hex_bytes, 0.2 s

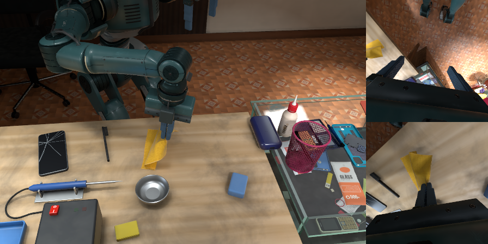R -29 573 573, -10 99 1, 98 10 -18, 2. L 63 408 893, 0 100 0, 62 0 79, 110. Camera 1597, 2 68 73, 100 -2 0

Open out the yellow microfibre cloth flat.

8559357D28957C4671F59800801800800800800000
